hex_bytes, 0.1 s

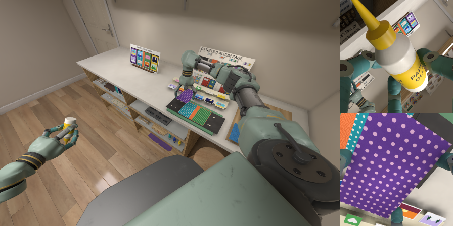R 103 502 610, 1 100 0, -80 1 60, 107, tips 0 -66 147, 51 31 147, -51 30 147. L -428 420 276, 6 29 95, -96 -25 13, 34, tips 0 35 147, 19 -9 145, -15 -12 144. Base. Head -29 49. Camera 612, 0 75 66, 100 0 0

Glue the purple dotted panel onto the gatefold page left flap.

82E8B586A800800800597800800800800800800800800800800800800800800800DD8800800800800800800800800800800800800800800
